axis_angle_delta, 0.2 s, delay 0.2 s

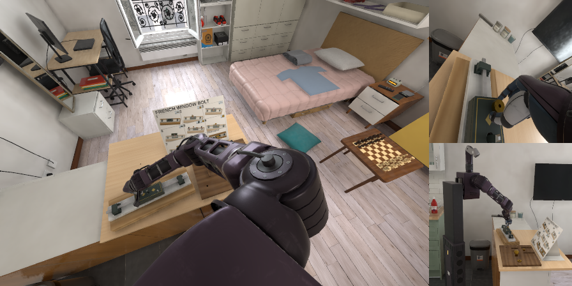R 506 47 111, 0 -1 -100, 83 56 0, 14, tips 13 21 104, 12 59 106, 6 37 54, -7 33 49, -18 33 44. Base. Head -48 55. Camera 100 -56 809, 38 -43 -82, -74 -67 0

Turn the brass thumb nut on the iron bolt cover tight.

position: 0.0 -0.1 0.1; rotation: 0.01 0.01 1.00 21.5; gripper: 1.3; thumb: 0.0 0.1 0.0; index: 0.0 -0.1 0.0; middle: 0.0 0.0 0.0; ring: 0.0 0.0 0.0; little: 0.1 0.0 0.0
base: 0.0 0.0 0.0
